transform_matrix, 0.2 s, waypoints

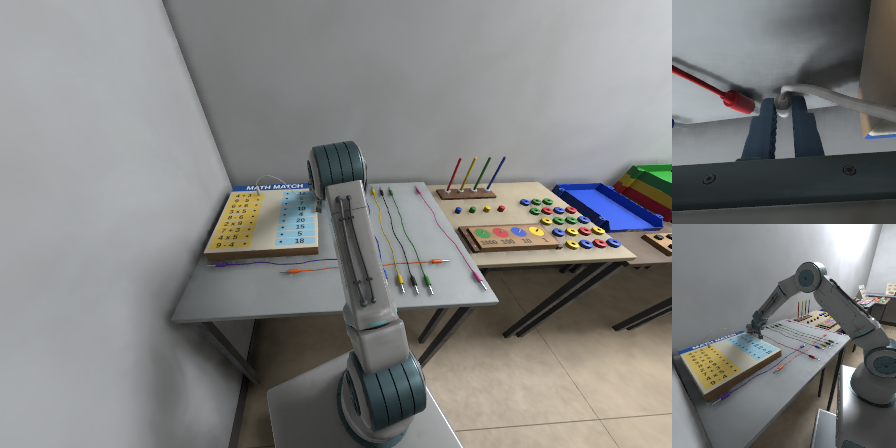R 763 -183 20, 62 -42 -67, 55 83 -1, 13. Base. Head -23 43. Camera 0 117 587, 67 -29 -68, -39 -92 0
matrix: -0.557 0.553 0.620 0.763 0.365 0.833 -0.416 -0.183 -0.747 -0.006 -0.665 0.020; gripper: 0.013
base: 0.000 0.000 0.000
head: -0.406 0.749

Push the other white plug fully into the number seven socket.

matrix: -0.541 0.582 0.607 0.763 0.390 0.813 -0.432 -0.179 -0.745 0.003 -0.667 0.048; gripper: 0.000
